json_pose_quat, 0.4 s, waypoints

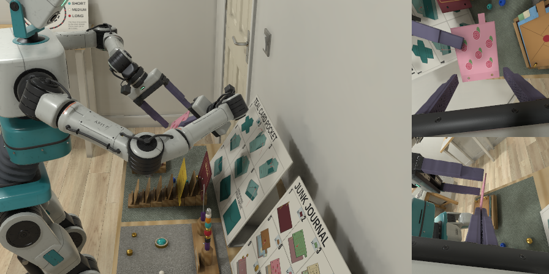R 473 -184 174, -26 79 -56, 62 -31 -72, 1. L 486 -95 171, 62 -30 -72, -56 47 -68, 104. Base. Camera -60 -1413 865, 39 79 -48, 90 -43 2
{"right": {"position": [0.473, -0.184, 0.174], "rotation": [0.467, -0.808, -0.356, -0.045], "gripper": 0.001}, "left": {"position": [0.486, -0.095, 0.171], "rotation": [0.226, -0.420, 0.828, -0.296], "gripper": 0.104}, "base": [0.000, 0.000, 0.000]}

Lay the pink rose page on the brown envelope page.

{"right": {"position": [0.474, -0.184, 0.175], "gripper": 0.000}, "left": {"position": [0.491, -0.098, 0.165], "rotation": [0.222, -0.423, 0.829, -0.291], "gripper": 0.064}}
